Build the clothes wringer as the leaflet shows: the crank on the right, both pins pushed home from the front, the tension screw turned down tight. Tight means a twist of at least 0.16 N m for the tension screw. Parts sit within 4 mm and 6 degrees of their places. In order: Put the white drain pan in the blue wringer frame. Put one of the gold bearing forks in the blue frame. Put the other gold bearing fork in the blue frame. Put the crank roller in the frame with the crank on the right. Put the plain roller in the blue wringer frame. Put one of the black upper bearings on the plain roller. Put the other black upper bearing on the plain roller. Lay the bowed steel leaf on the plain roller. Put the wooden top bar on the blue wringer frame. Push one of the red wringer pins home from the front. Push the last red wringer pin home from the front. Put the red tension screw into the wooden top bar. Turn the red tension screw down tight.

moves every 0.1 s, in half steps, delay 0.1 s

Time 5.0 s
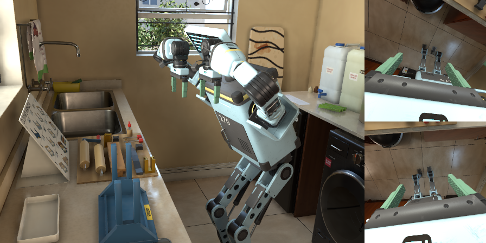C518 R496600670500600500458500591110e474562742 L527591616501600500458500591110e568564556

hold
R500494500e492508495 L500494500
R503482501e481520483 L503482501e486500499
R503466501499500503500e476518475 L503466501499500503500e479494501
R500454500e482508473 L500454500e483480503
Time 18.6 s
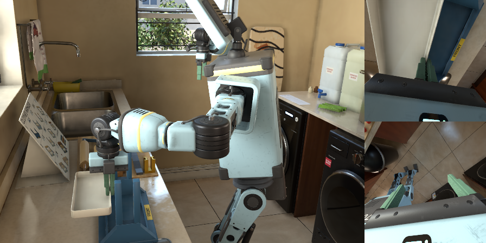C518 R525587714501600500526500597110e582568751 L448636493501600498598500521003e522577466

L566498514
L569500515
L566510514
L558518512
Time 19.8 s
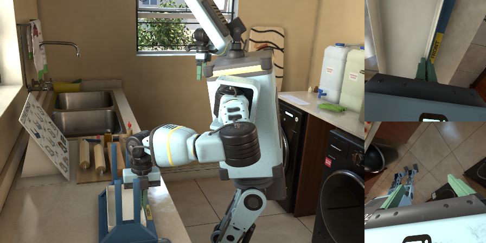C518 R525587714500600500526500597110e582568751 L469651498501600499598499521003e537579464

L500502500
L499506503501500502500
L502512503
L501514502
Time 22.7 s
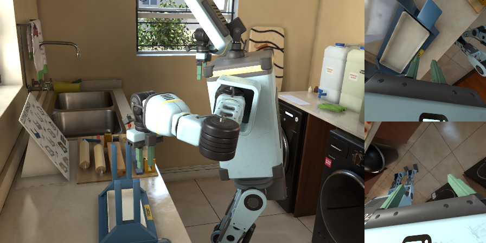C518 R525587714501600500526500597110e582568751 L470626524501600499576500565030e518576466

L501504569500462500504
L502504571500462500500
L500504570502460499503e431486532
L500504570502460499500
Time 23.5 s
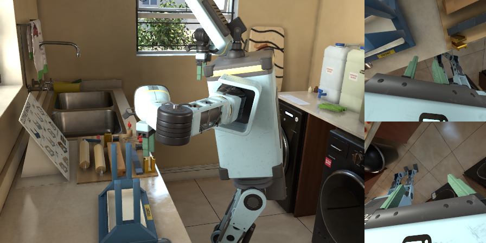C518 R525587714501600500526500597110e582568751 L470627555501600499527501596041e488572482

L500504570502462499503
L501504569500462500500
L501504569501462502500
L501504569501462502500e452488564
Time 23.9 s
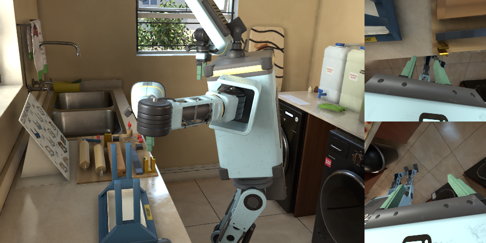C518 R525587714501600500526500597110e582568751 L470628570501600499499501600044e475571495

L501516564502464499503
L501542553502470499500
L502560534500480500500
L499556514
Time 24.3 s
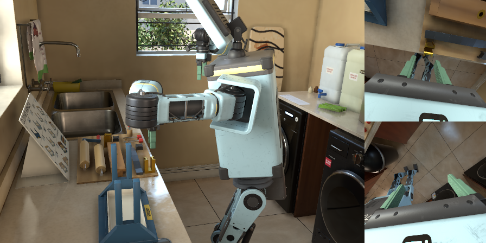C518 R525587714501600500526500597110e582568751 L471635583502600500475501597047e467573506

L499540503
L502518499
hold
L500500500
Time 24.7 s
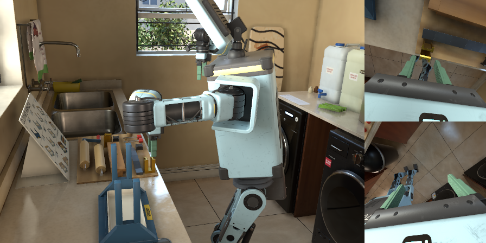C518 R525587714501600500526500597110e582568751 L471642584501600500473501596047e467576507

hold
L500508500
L499522498500502500500
L499532498
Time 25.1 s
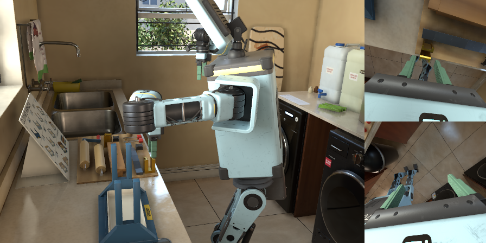C518 R525587714501600500526500597110e582568751 L471644584501600500474501597047e467577507

L498534501
L498524501
L500510500
hold
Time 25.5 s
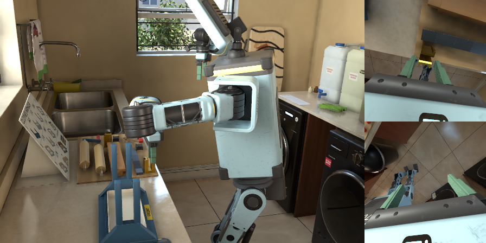C518 R525587714501600500526500597110e582568751 L471649584501600500474501597047e467580507

L500500500501502502460
L500500500500502500460
L500500500500500500460
L500500500500500500467
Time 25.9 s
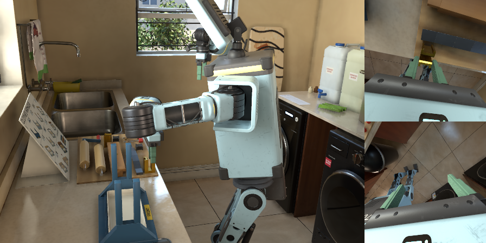C518 R525587714501600500526500597110e582568751 L471649584501600500475500597031e467580507

hold
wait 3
L500474500e499480498
L500444500
L498414501
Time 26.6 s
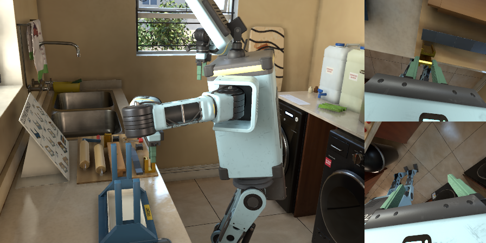C518 R525587714501600500526500597110e582568751 L471645584501600500475500597031e467577507

L500396500
L500386500
L499386498e509442495
L497388488e515444486
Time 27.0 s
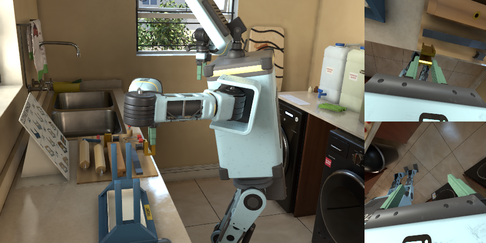C518 R525587714501600500526500597110e582568751 L471623584501600500475500597031e468566506

L497392472e524452474
L497406448e535468454
L496422426e548484436
L495448405e561504422
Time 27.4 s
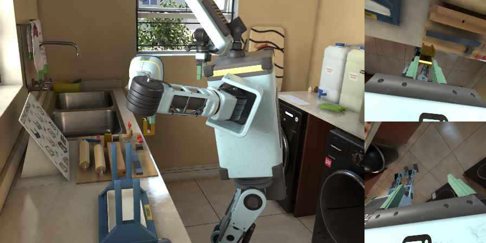C518 R525587714501600500526500597110e582568751 L470601575501600500475500597031e476559497

L495470394500502500500e572516418
L495488389
L494494387
L494498387
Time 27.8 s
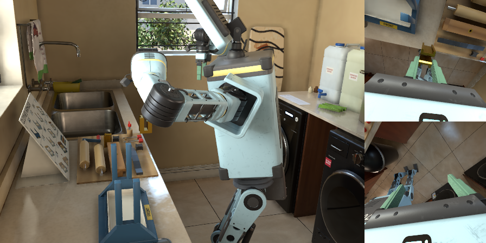C518 R525587714501600500526500597110e582568751 L469596553501600501476500597031e492564479

L495500386
L495498386498502501500
L495498389
L495500410
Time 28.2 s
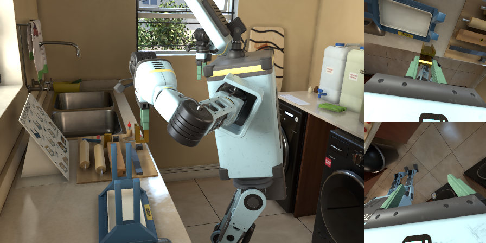C518 R525587714501600500526500597110e582568751 L468595528501600501477500597031e511572469

L495500433
L495498445
L496498442
L496498423500502500500e548502490
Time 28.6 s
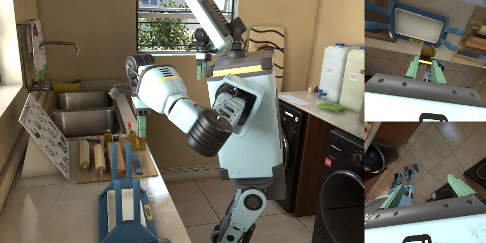C518 R525587714501600500526500597110e582568751 L467595513501600500477500597031e519575466

L495498401e560494488
L495498389e561486489
L494498387e554480493
L495494389e545474497
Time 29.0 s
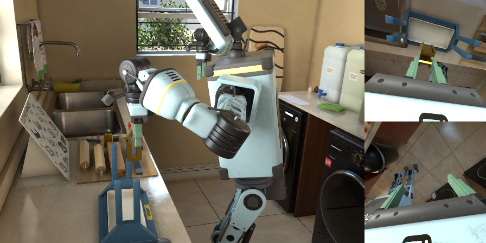C518 R525587714501600500526500597110e582568751 L466596492502600501478499598031e532572464

L494496396498502501500e537470499
L494496415e524468502
L497496439e515474502
L498498469e505486501
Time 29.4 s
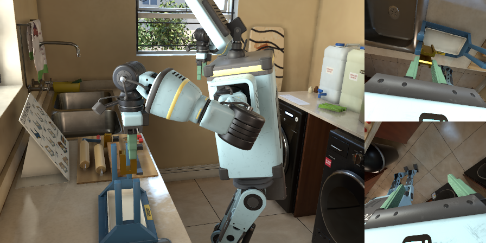C518 R525587714501600500526500597110e582568751 L465596471502600501479499598031e537566464

L498496489498500501500
hold
hold
hold
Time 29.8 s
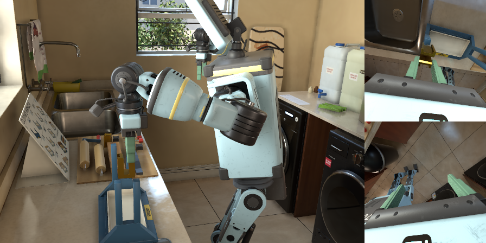C518 R525587714501600500526500597110e582568751 L464595469502600500479500598031e537566464

hold
L503508501
L503518501e514490501
L503520501e517486501
L502518499e513488502
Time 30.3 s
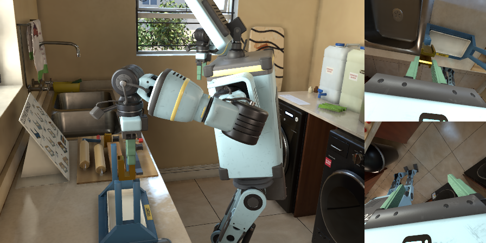C518 R525587714501600500526500597110e582568751 L465598469501600500479500598031e539564464

L500522500
L500528500
L500540500
L500550500
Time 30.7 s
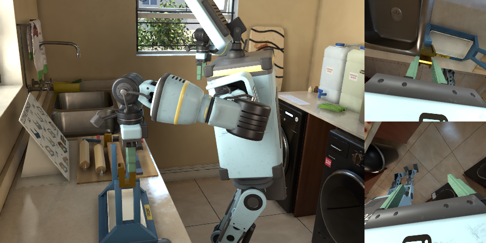C518 R525587714501600500526500597110e582568751 L465604469501600500479500598031e541563465

L500554500
L500554500
L500556500
L501554502
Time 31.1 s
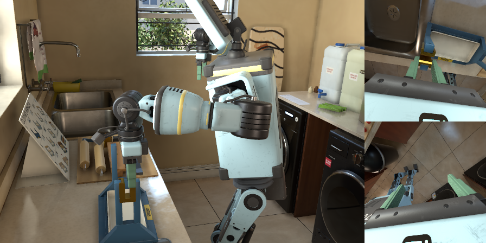C518 R525587714501600500526500597110e582568751 L465617469502600500479500598031e542563465

L501554502
L500552500
L500542500
L500528500
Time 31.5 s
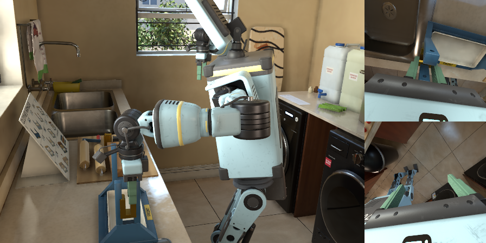C518 R525587714501600500526500597110e582568751 L465629469502600500479500598031e542563465

L500512500
hold
hold
L500500500500500500518
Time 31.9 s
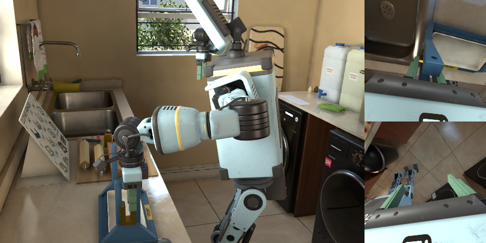C518 R525587714501600500526500597110e582568751 L465632469501600500479500598031e541563465

hold
hold
hold
L500484500
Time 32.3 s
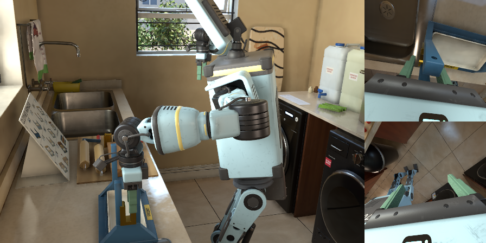C518 R525587714501600500526500597110e582568751 L465632469501600500479500598049e541563465

L500458500
L500430500e509502499
L500408500e504502500
L500398500e496500500
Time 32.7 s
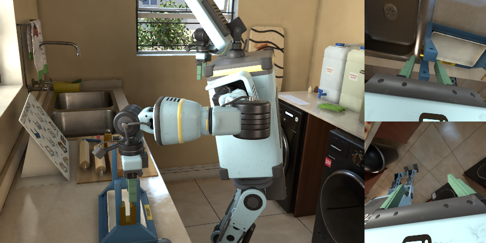C518 R525587714501600500526500597110e582568751 L465618468501600500479500598049e542563465

L499396503e488500500
L497394507500502500500e479490501
L492396514500506500500e473472505
L485410534499514498500e463464508
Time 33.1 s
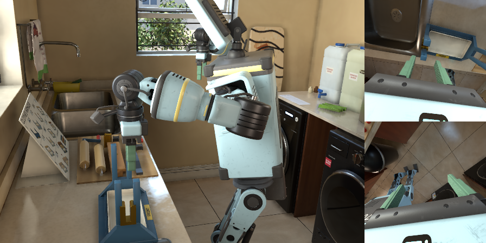C518 R525587714500600500526500597110e582568751 L464595470501600500481500598049e539560465

L473430560499524498500e452468510
L464460580500530500500e449472512
L460494589502536499500e450474513
L459518592502538499500e451472515
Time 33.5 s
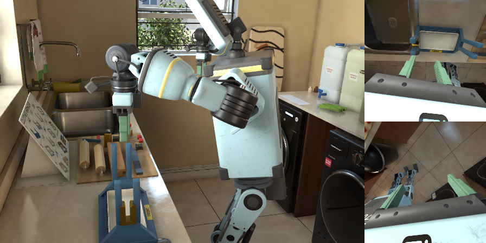C518 R525587714501600500526500597110e582568751 L457585485502600500502500600049e528554467

L459530592500536500500e448482514
L461536588500534500500e445494514
L463538582503532501500e452476521
L464534580503532501500e459454529
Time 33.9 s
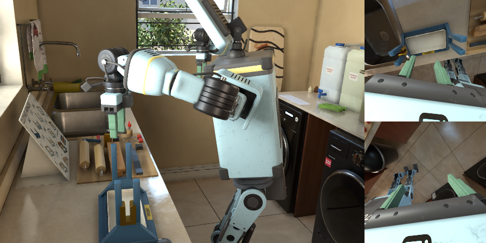C518 R525587714501600500526500597110e582568751 L449592504502600500527499596049e518549471

L463536582501532502500e452448537
L460538589501534502500e441460542
L457540593503536501500e433470547
L457540593503538501500
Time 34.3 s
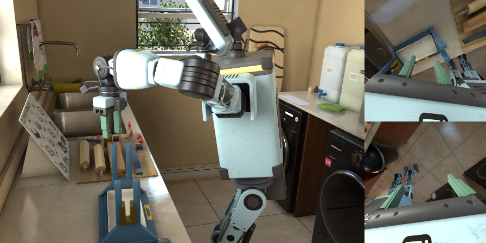C518 R525587714501600500526500597110e582568751 L441600522502600500549499587049e505540480

L459538592503538501500
L460540593501536502500
L459540592501536502500
L457540593503536501500
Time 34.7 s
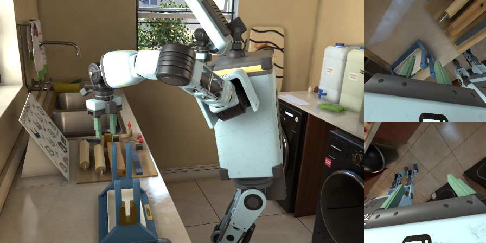C518 R525587714501600500526500597110e582568751 L432608541502600500571499570049e490534495

L457540593503536501500
L458540590501536502500e432518570
L459540592501538502500e433544560
L459540592501536502500e437548563
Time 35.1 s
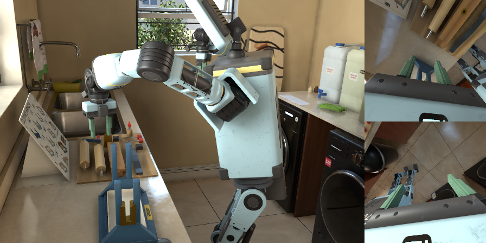C518 R525587714501600500526500597110e582568751 L423616561502600500587499549049e475538510

L458538590501536502500e446536574
L459544587501534502500
L468566568500526500500
L478572546501518502500e468560535
